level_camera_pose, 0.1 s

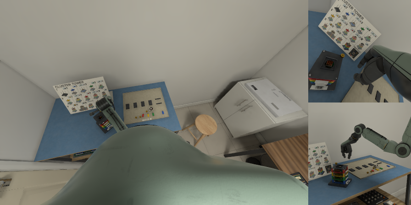R -369 749 411, 0 100 0, -46 0 89, 12, tips 19 34 149, 20 78 151, 8 53 90, -13 48 79. Base. Camera 941, 0 85 53, 100 0 0
R408687353500600500454500589012t500500500i500500500m500500500r500500500 B500500500

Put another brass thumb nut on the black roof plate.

R414690353500600500440500580012t499500500
